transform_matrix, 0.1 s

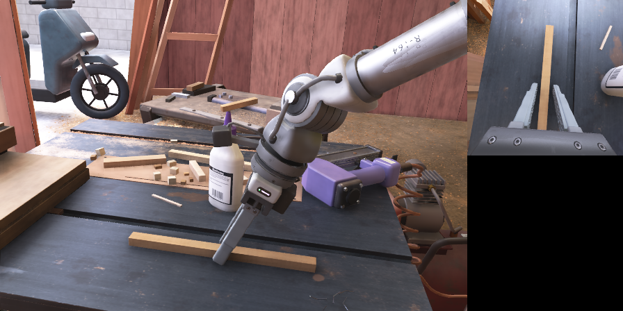R 543 271 796, 42 7 -91, 18 -98 0, 32. Camera 366 737 1134, 32 -87 -37, -93 -36 4
matrix: 0.892 0.175 0.417 0.543 0.159 -0.985 0.074 0.271 0.424 0.000 -0.906 0.796; gripper: 0.032

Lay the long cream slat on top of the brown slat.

matrix: 0.892 0.175 0.417 0.543 0.158 -0.985 0.075 0.271 0.424 -0.001 -0.906 0.807
